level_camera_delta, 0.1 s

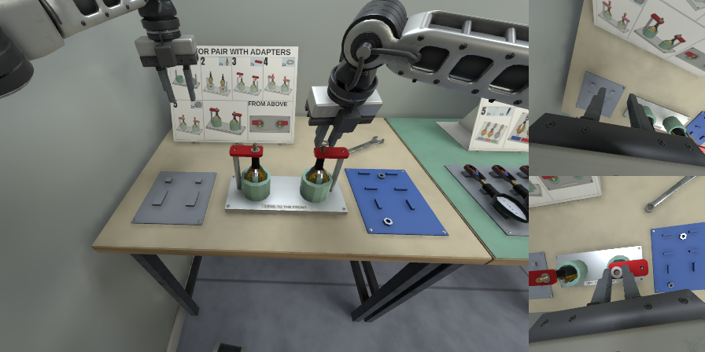R 129 250 367, -2 95 30, 100 0 8, 19. L -202 209 499, 0 100 0, 99 0 14, 39. Base. Head 8 44. Camera 421, 0 70 72, 100 0 0

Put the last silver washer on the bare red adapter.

R501510500500500500497 L500500500 B500500500 E499500
